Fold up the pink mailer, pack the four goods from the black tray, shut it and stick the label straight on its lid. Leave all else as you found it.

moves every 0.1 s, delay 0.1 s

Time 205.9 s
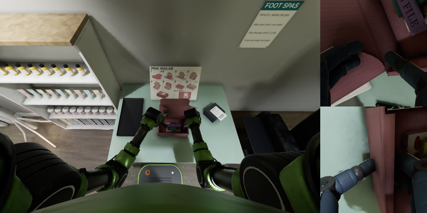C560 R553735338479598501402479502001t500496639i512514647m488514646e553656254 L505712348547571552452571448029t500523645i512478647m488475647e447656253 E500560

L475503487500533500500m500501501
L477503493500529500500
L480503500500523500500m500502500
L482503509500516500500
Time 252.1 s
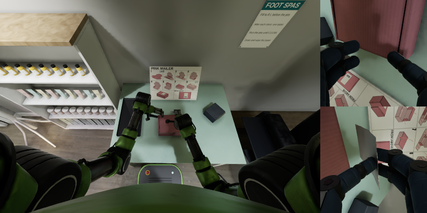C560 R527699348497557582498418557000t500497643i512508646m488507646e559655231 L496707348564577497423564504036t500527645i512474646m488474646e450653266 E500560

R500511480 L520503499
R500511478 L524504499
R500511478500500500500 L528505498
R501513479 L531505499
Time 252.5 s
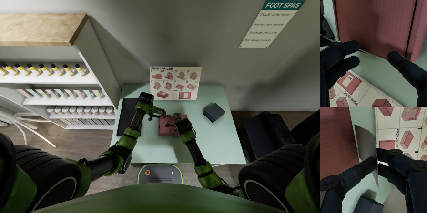C560 R527703342497557582498418557000t500497643i512508646m488507646e562654226 L502708349564577497423564504036t500527645i512474646m488474646e452653268 E500560

R501514480 L534505499
R500515481 L535505499
R500517482 L536506498
R500518483 L536505499
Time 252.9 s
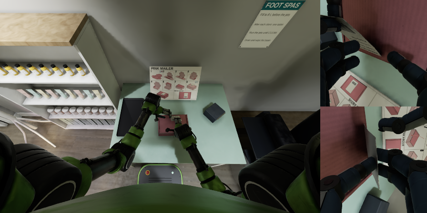C560 R528708336497557582498418557000t500497643i512508646m488507646e564653222 L513710349564577497423564504036t500527645i512474646m488474646e456651271 E500560

R500519485 L534504499
R500521486 L531504499
R500521488 L528504499
R500521490i500474483 L525505498
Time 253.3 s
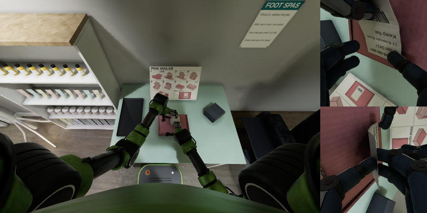C560 R528713333497557582498418557000t500497643i512508645m488507646e566652220 L523711349564577497423564504036t500527645i512474646m488474646e459650274 E500560

R500515493 L521505499
L516505499
L510504499
hold
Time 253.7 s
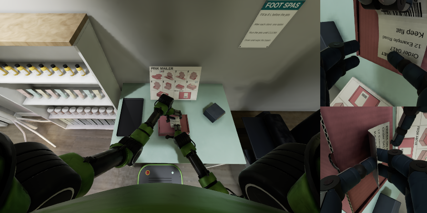C560 R528719330497557582498418557000t500497643i512508645m488507646e566652220 L530713349564577497423564504036t500527645i512474646m488474646e463648276 E500560

hold
hold
Rt500519490i500473483m500473483 L500499499
hold
L500500499
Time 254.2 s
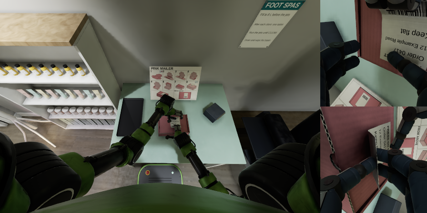C560 R528719330497557582498418557000t500497643i512508645m488507646e566652219 L531714348564577497423564504036t500527645i512474646m488474646e464648277 E500560

L500504499
L500509499
L500512500
L500514500
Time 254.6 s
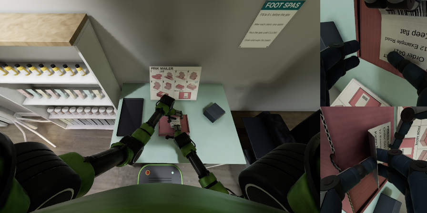C560 R528719330497557582498418557000t500496643i512507645m488507646e566652219 L532716348564577497423564504036t500527645i512474646m488474646e464648277 E500560

L500514500
L500514500
L500512499
Lt500507502
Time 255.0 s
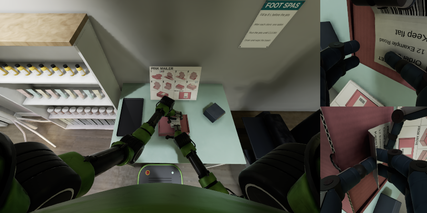C560 R528719330497557582498418557000t500496643i512507645m488507646e567652220 L532719349564577497423564504031t500522644i512474646m488474646e465647278 E500560

Lt500510503
Lt500513504
Lt500515504
L501506498t500516505
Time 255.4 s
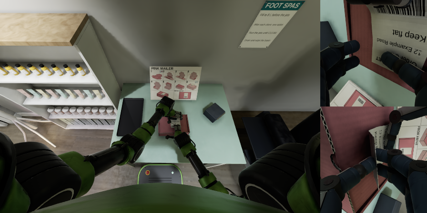C560 R528719331497557582498418557000t500496643i512507645m488507646e567652220 L532720350564577497423564504028t500519643i512474646m488474646e465647279 E500560

Rt500515493i500479488m500479488 Lt500518505
R501499500t500505498i500493497m500492497 Lt500520505
Rt500499500i500501500m500501500 Lt500521505
R502498501t500498500i500502500m500502500 Lt500522505
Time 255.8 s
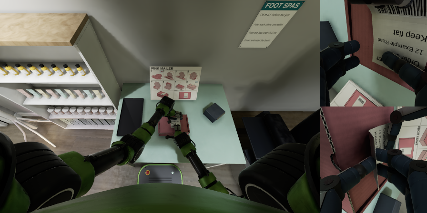C560 R528719331497557582498418557000t500496644i512508646m488507646e567652220 L532719350564577498423564505029t500520643i512474646m488474646e465647279 E500560

R501497502t500497500i500503500m500503500 Lt500524504
R501496502t500496500i500504500m500504500 Lt500525504
R501495502t500485501i500512500m500511500 Lt500526504
R501495502t500482501i500510500 Lt500527504
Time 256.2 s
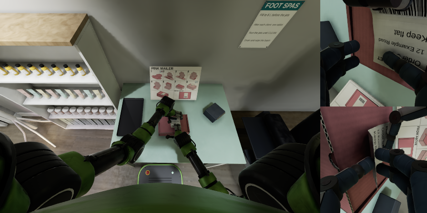C560 R528718331497557582498418557001t500493644i512511646m488510646e567652220 L532719350564577498423564505030t500521644i512474646m488474646e465647280 E500560

R501496502t500482501i500507501m500508500 Lt500528504
Rt500487501i500503501 Lt500529504
R500499500499500500500 Lt500530503
R500499494495500500500t500497500 Lt500530503
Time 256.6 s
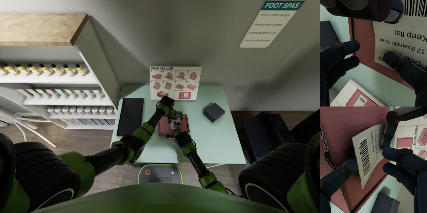C560 R528717332497557582498418557031t500472645i512520647m488520646e566652221 L532719350564577498423564505031t500522645i512474646m488474646e465647280 E500560

R500499487492500500500t500500499 Lt500531503
R501498480489500499500t500502500
R501498475489500499500t500502500 Lt500532502
R501496471491500500500t500502500 Lt500532502
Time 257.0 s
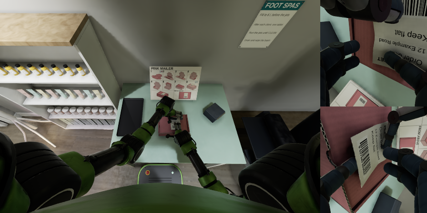C560 R528717330497561579498421561031t500473646i512521647m488521646e566652220 L532719349564577497423564504032t500523645i512474646m488474646e465647279 E500560

R501496470493500500500t500501499 Lt500533502
R501492471t500501499 Lt500533502
R501490476t500501499
R501491486
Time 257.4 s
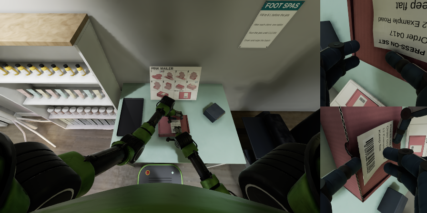C560 R529715322498567574498426567028t500476645i512521647m488521646e569651217 L532718350564577498423564505034t500525645i512474646m488474646e465647280 E500560

Rt500502500 Lt500532501
Lt500532501
hold
Lt500532501
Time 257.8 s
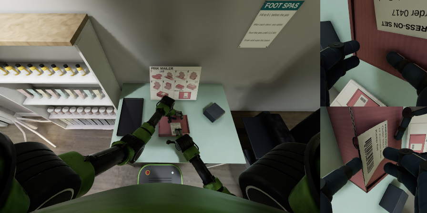C560 R529713318498568573498427568026t500478645i512521647m488521646e571649215 L532718350564577498423564505035t500526645i512474646m488474646e465647280 E500560

hold
hold
Rt500500501
R500501502
R500502503
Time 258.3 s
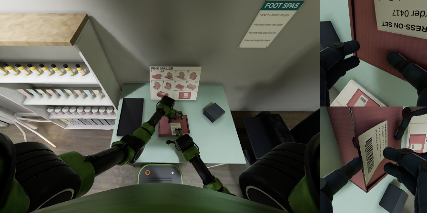C560 R529713318498568573498427568026t500478646i512521647m488521646e571649215 L532718350564577498423564505035t500526645i512474646m488474646e465647280 E500560

R500502504
hold
hold
Rt500500499
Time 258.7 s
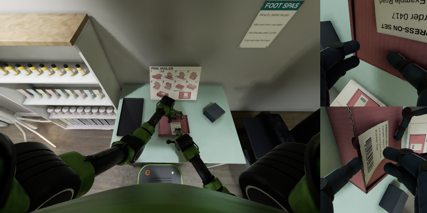C560 R529713319498568573498427568026t500478646i512521647m488521646e571650216 L532718350564577498423564505035t500526645i512474646m488474646e465647280 E500560

Lt500531502
hold
hold
R499501503
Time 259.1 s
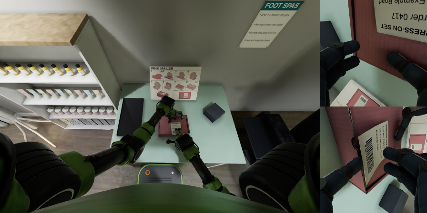C560 R529713319498568573498427568025t500478645i512521647m488521646e571650216 L532718350564577498423564505035t500526645i512474646m488474646e465647280 E500560

R499502506
R500502508
R500502510
R500502510
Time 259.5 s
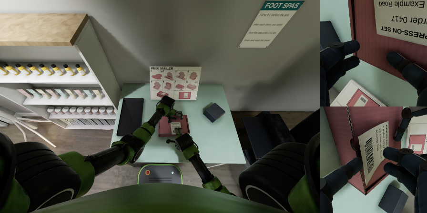C560 R529714320498568573498427568025t500478645i512521647m488521646e570650216 L532718350564577498423564505035t500526645i512474646m488474646e465647280 E500560

R500502510
Rt500500501
hold
hold
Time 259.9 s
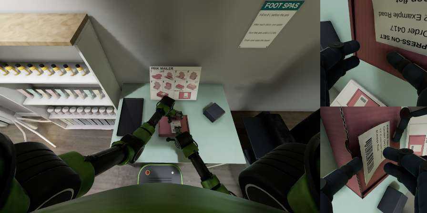C560 R529714322498568573498427568026t500478645i512521647m488521646e568651218 L532718350564577498423564505035t500526645i512474646m488474646e465647280 E500560

hold
hold
L498507497498500500500t500530502
R499501502 L498501495
R499501505t500500499 L498496493
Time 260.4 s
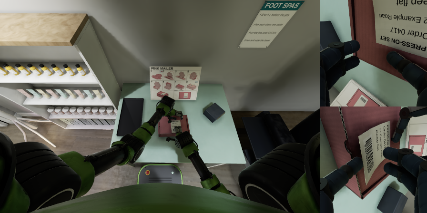C560 R529714322498568573498427568026t500478646i512521647m488521646e568651218 L532718350564577498423564505035t500526645i512474646m488474646e465647280 E500560

R499501509 L497493492
R499501511 L496494493t500523500
R499501511 Lt500518500
R499501511 Lt500511500
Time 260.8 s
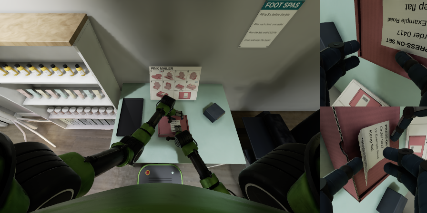C560 R528715324497568573498427568025t500478645i512521647m488521646e566652219 L532715348564577497423564504051t500542647i512474646m488474646e464648277 E500560

R500501511 Lt500506500
R500501512 Lt500502500
R500502512 Lt500499500
R500502508t500496502 Lt500496500
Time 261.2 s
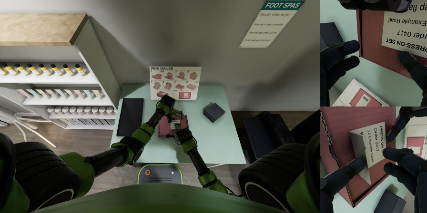C560 R528715328497568573498427568023t500481644i512521647m488521646e564653222 L532715348564577497423564504051t500542647i512474646m488474646e464648277 E500560

R500502504 Lt500494499
Rt500495502 Lt500493499
Rt500494502 Lt500491499
Lt500491499
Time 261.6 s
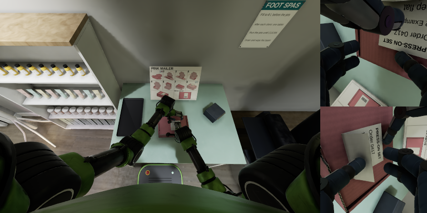C560 R528715330498568573498427568024t500480645i512521647m488521646e564653222 L532715347564577497423564504044t500535647i512474646m488474646e464648276 E500560

Rt500499500 Lt500492499
Rt500502499 Lt500494499
Lt500497499
R499499498 Lt500499500
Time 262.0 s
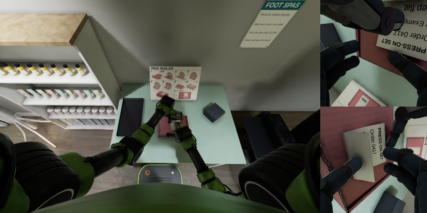C560 R528715330498568573498427568027t500476646i512521647m488521646e563653222 L532715347564577497423564504036t500527646i512474646m488474646e464648276 E500560

R499499497 Lt500501500
hold
hold
hold
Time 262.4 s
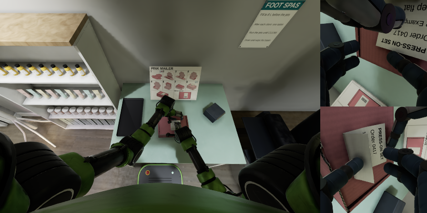C560 R528715329498568573498427568026t500478645i512521647m488521646e564653222 L532715347564577497423564504036t500527645i512474646m488474646e464648276 E500560

L499499503
L499499507
L499499511
L499499512
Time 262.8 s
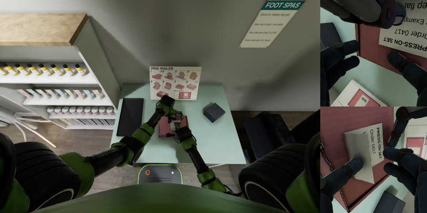C560 R528715329498568573498427568026t500478645i512521647m488521646e564653222 L532715349564577496423564504036t500527645i512474646m488474646e464647278 E500560

L499497512
L499494512
L499492512
L499490512
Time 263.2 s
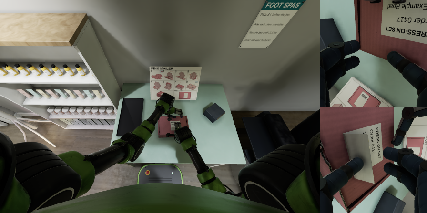C560 R528715329498568573498427568026t500478645i512521647m488521646e564653222 L532715352564577496423564504036t500527645i512474646m488474646e465646280 E500560

L499493509
hold
hold
hold
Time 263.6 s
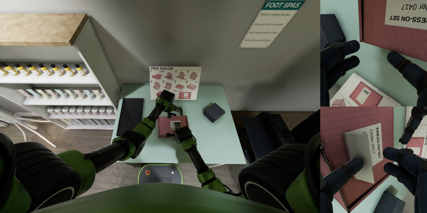C560 R528715329498568573498427568026t500478645i512521647m488521646e564653222 L531713356564577496423564504036t500527645i512474646m488474646e466644283 E500560

hold
R499499495
R500498492
R500498489
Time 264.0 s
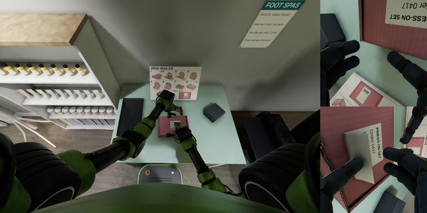C560 R528715329498568573498427568026t500478645i512521647m488521646e564653221 L531713356564577497423564504036t500527645i512474646m488474646e466645283 E500560

R500498488
R500499490
hold
hold
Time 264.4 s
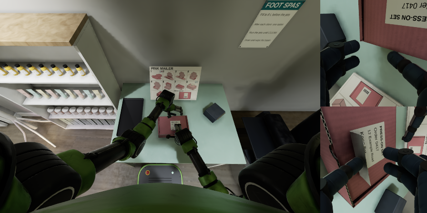C560 R529715326498568573498427568026t500478645i512521647m488521646e566652219 L531713356564577497423564504036t500527645i512474646m488474646e466644283 E500560

hold
hold
R499501498t500505500i500495500m500496500 L488500494
R499502497 L477501488
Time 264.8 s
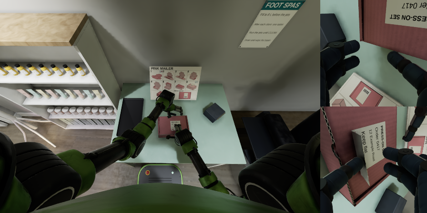C560 R529715325498568573498427568026t500478645i512521647m488521646e566652219 L531713356564577497423564504036t500527645i512474646m488474646e466644283 E500560

R498504497500499500500t500505500i500495500m500496500 L464502481
R498504496t500503499i500497499 L457503478
R498504496t500511496i500491497m500492498 L455503478500499499500
R499504496t500503499i500497499m500498499 L459503479
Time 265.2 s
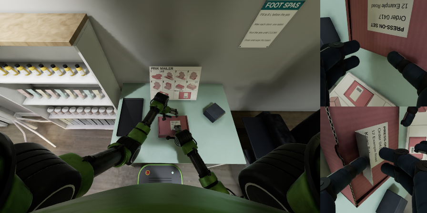C560 R528716325497568573498427568015t500484645i512515646m488516646e566652219 L521713350564577497423564504036t500527645i512474646m488474646e460649277 E500560

R499504497t500508497i500493498m500493498 L466503483
R500504497t500496502i500503501m500502501 L475504487
L484507491
Ri500505502 L492511495
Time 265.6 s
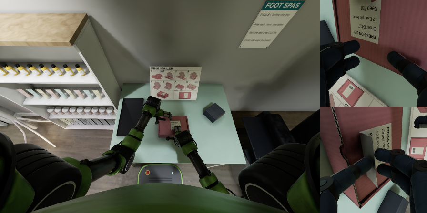C560 R528717324497568573498427568008t500487644i512512645m488513646e567652219 L510715345565576497424565503036t500527645i512474646m488474646e453653268 E500560

L497514498
R499500499 L499515499
L499511499
hold
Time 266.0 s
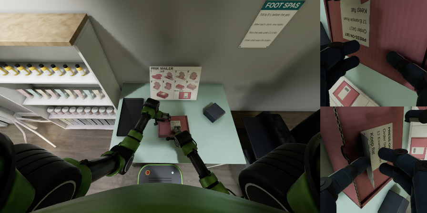C560 R528718324497568573498427568012t500485645i512514647m488514646e567652219 L509719345565576497424565503033t500524644i512474646m488474646e453653268 E500560

hold
Lt500507502
hold
L502503498500500500500t500509503
Lt500510503
Lt500512503
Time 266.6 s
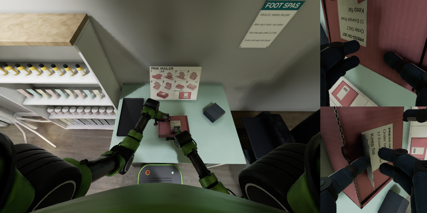C560 R528718324497568573498427568012t500485645i512514647m488514646e567652219 L509719345564577497423564503031t500522644i512474646m488474646e453653268 E500560

Lt500512503
R501499500 Lt500513503
Lt500514503
hold
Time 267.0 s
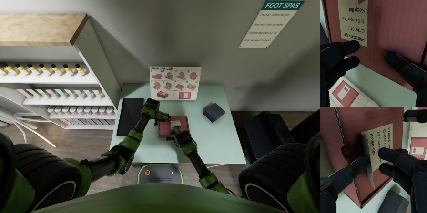C560 R528718324497568573498427568012t500485645i512514647m488514646e567652219 L509719346564577498423564503032t500523644i512474646m488474646e453653268 E500560

R501500500 Lt500515503
Lt500516503
Lt500517504
hold
Lt500518503
Rt500504500i500495500m500496500 Lt500518503
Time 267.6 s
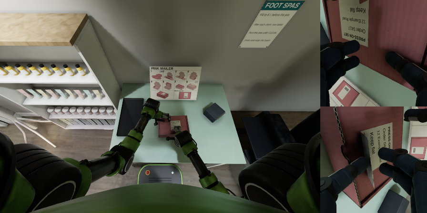C560 R528718324497568573498427568012t500485645i512514647m488514646e567652219 L509718346564577498423564503033t500524645i512474646m488474646e453653268 E500560

R500500500
R500501499t500504500i500495500m500496500 Lt500519503
Rt500504500i500495500m500496500
R500502498t500504500i500495500m500496500 Lt500520502
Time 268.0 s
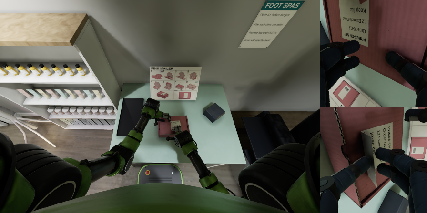C560 R529718324497568573498427568004t500489645i512510647m488511646e567652219 L509718346564577498423564504034t500525645i512474646m488474646e453653268 E500560

R500503498t500504500i500495500m500496500
R500504498t500504500i500499499m500496500 Lt500521502
R500504498t500501500i500498499m500499500
R500504498t500504498i500495498m500497499
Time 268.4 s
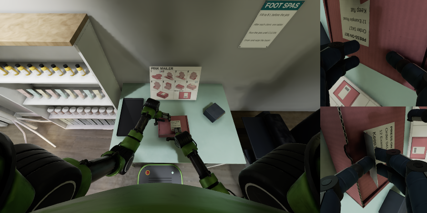C560 R528718324497568573498427568000t500492646i512507647m488508647e567651219 L509718346564577498423564504034t500525645i512474646m488474646e453653268 E500560

Ri500494498m500497498 Lt500521502
R500503499t500505498i500493498m500495498
Ri500494498m500496498
L499507498t500522502
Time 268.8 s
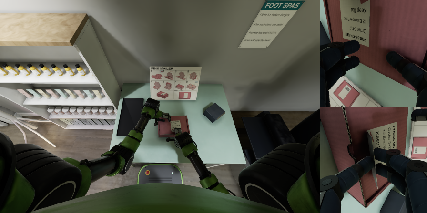C560 R529719323497568573498427568000t500493645i512506647m488507646e567651219 L509718346564577498424564504035t500526645i512474646m488474646e453653268 E500560

hold
hold
R499500501
hold
Lt500522502
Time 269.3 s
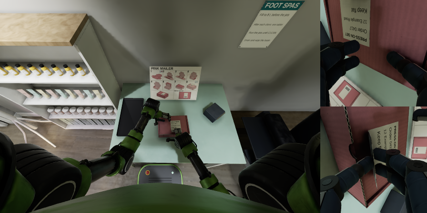C560 R528720323497568573498427568000t500493645i512506647m488507646e567651219 L509718346564576498424564504035t500526645i512474646m488474646e453653268 E500560

Lt500523502
hold
hold
R499499504
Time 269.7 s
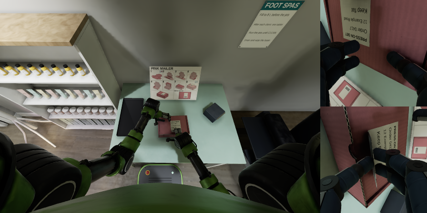C560 R528720323497568573498427568000t500493645i512506647m488507646e567651219 L509718346564577498424564504035t500526645i512474646m488474646e453653268 E500560

R499497506
R499496509
R499496509 Lt500523502
R499495509
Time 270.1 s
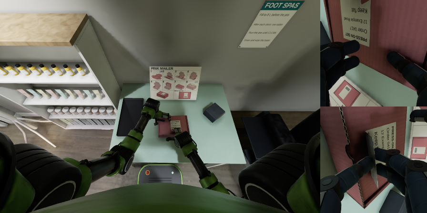C560 R528719325497568573498427568000t500493645i512506647m488507646e566652220 L509718346564576498424564504035t500526645i512474646m488474646e453653268 E500560

R499494507 Lt500524502
R499493507
R499493506
R499493506
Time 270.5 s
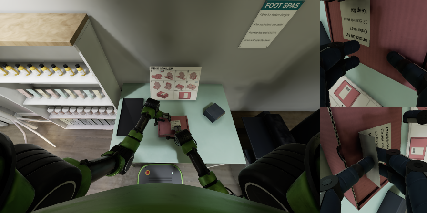C560 R528717326497568573498427568000t500493645i512507648m488508647e565652221 L509718346564576498424564504036t500527645i512474646m488474646e453653268 E500560

R499494506
hold
Lt500523502
hold
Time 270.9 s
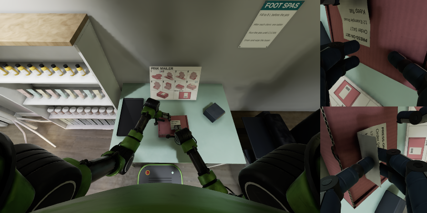C560 R528715327497568573498427568000t500493645i512507648m488509647e565652222 L509718346564576498424564504037t500528646i512474646m488474646e453653269 E500560

hold
R499500501t500507497i500490496m500492497 L499510498
R499501498t500517491i500483491m500484492 L499512498
R500502495t500526483i500476486m500477487 L499514498
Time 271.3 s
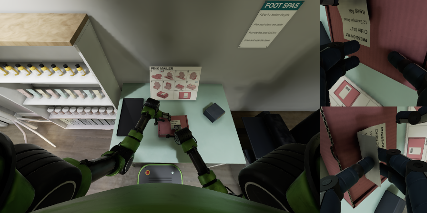C560 R528715328497568573498427568000t500493645i512506647m488507646e565652222 L509718346564577498424564504036t500527645i512474646m488474646e453653269 E500560

R500503492500499500500t500529481i500475485m500476486 L499515498
R500502492 L500515498
R500502493
Lt500527503
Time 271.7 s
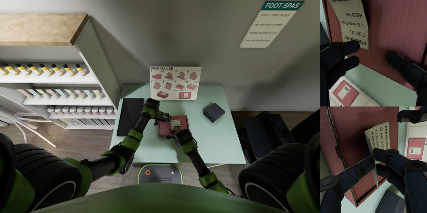C560 R528715325496568573497427568000t500494644i512505646m488506646e567652220 L509719347564577498423564504033t500524644i512474646m488474646e454653269 E500560

R501501498 Lt500528503
R501500498
R501498497 Lt500529503
R501496496
